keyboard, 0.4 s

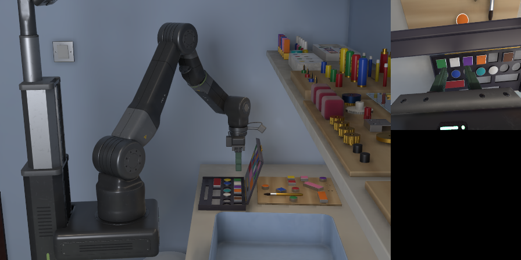R 149 644 1932, 1 100 -2, -7 -2 -100, 37. Base. Camera 731, 0 25 97, 100 2 0

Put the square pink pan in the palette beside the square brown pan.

> d24 r29 w82 k2 e1
